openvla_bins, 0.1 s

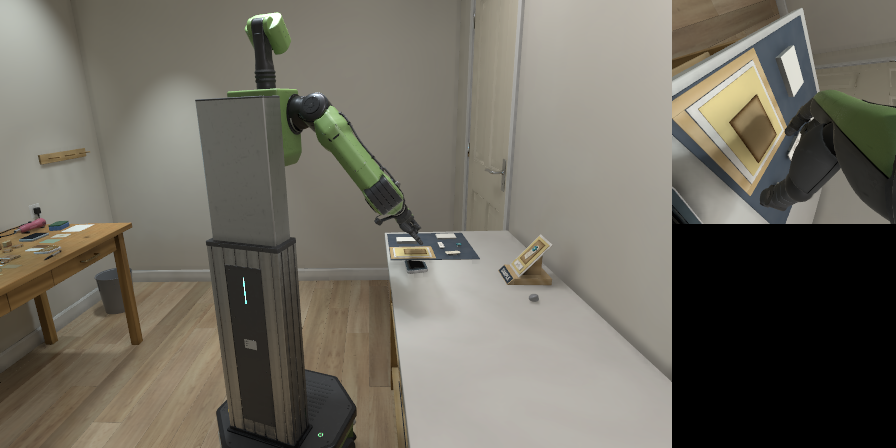R 311 61 1587, 65 76 2, 9 -10 99, 50, tips 15 3 124, 15 92 125, 6 43 74, -10 41 66. Base. Camera 561, -4 -96 -27

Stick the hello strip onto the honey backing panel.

142 126 138 132 128 123 133 128 128 128 128 128 128 128 128 128 128 128 128 128 128 128
